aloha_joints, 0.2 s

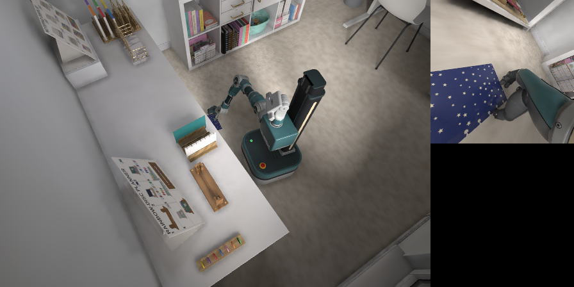R joints 11 80 -74 86 5 -41 122, 287 -580 15, -9 -12 -99, 62 -78 4, 62, tips 11 10 124, 24 87 125, 6 87 125, -10 40 66, -21 39 60. Torso joints 69. Base. Camera 663 685 1990, -13 -44 -89, -95 32 -1
[0.195, 1.391, -1.283, 1.501, 0.088, -0.717, 2.136, 0.65, 0.011, 0.010, 0.124, 0.024, 0.087, 0.125, 0.006, 0.087, 0.125, -0.010, 0.040, 0.066, -0.021, 0.039, 0.060, 0.069, 0.000, 0.000, 0.000]

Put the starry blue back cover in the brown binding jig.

[0.211, 1.366, -1.272, 1.531, 0.088, -0.760, 2.110, 0.67, 0.022, 0.007, 0.124, 0.024, 0.087, 0.125, 0.006, 0.087, 0.125, -0.010, 0.041, 0.065, -0.021, 0.039, 0.060, 0.069, 0.000, 0.000, 0.000]
